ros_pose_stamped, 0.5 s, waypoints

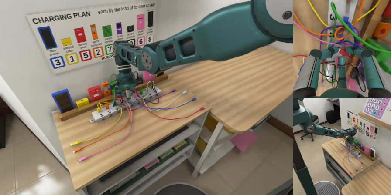R 573 23 57, 13 -4 -99, 94 -31 14, 24, tips 0 -20 153, 18 10 153, -18 10 153. Base. Camera 10 283 592, 61 -42 -67, -55 -83 1
pose: {position: {x: 0.5729, y: 0.0231, z: 0.0568}, orientation: {x: 0.807, y: 0.587, z: 0.040, w: 0.057}}
gripper: {position: 0.0240}
thumb: {thumb_x: 0.0000, thumb_y: -0.0202, thumb_z: 0.1527}
index: {index_x: 0.0175, index_y: 0.0101, index_z: 0.1525}
middle: {middle_x: -0.0177, middle_y: 0.0102, middle_z: 0.1531}
base: {forward: 0.0000, left: 0.0000, turn_left: 0.000}

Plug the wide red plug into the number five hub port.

pose: {position: {x: 0.5746, y: 0.0219, z: 0.0568}, orientation: {x: 0.810, y: 0.583, z: 0.034, w: 0.045}}
gripper: {position: 0.0241}
thumb: {thumb_x: 0.0000, thumb_y: -0.0210, thumb_z: 0.1526}
index: {index_x: 0.0180, index_y: 0.0098, index_z: 0.1525}
middle: {middle_x: -0.0178, middle_y: 0.0103, middle_z: 0.1527}
